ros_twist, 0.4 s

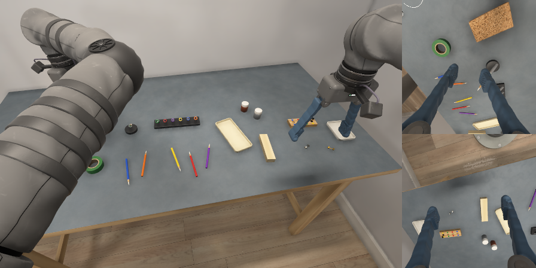R 506 -258 1023, 0 0 -100, -21 98 0, 124. L 587 425 967, -8 -12 -99, 98 -18 -6, 44. Camera 99 9 1426, 67 7 -73, 11 -99 0

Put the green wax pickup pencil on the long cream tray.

right_twist: {linear: {x: 0.000, y: 0.000, z: 0.000}, angular: {x: 0.00, y: 0.00, z: 0.00}}
right_gripper: {position: 0.124}
left_twist: {linear: {x: 0.051, y: -0.069, z: -0.030}, angular: {x: -0.06, y: -0.01, z: -0.70}}
left_gripper: {position: 0.044}
